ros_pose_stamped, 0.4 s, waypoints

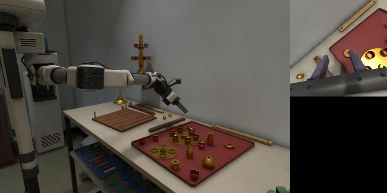R 803 -374 106, 60 -38 -71, -54 -84 0, 54. Base. Camera 58 -953 387, 63 75 -22, 77 -64 -1
pose: {position: {x: 0.8033, y: -0.3738, z: 0.1061}, orientation: {x: 0.888, y: -0.258, z: 0.367, w: 0.106}}
gripper: {position: 0.0539}
base: {forward: 0.0000, left: 0.0000, turn_left: 0.000}

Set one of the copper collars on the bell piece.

pose: {position: {x: 0.8166, y: -0.4174, z: 0.0466}, orientation: {x: 0.881, y: -0.278, z: 0.364, w: 0.114}}
base: {forward: -0.0001, left: 0.0000, turn_left: 0.000}
